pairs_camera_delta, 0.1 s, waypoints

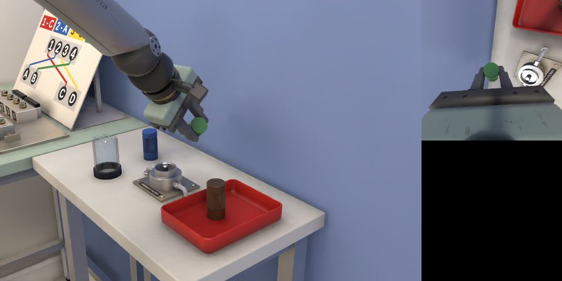R -27 -26 931, 40 51 76, -44 84 -32, 30. Camera 444, 0 -92 -38

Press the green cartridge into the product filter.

position x=-9 y=-2 z=-6 rotation rx=-7.2 ry=-2.8 rz=-10.2 grip=-10
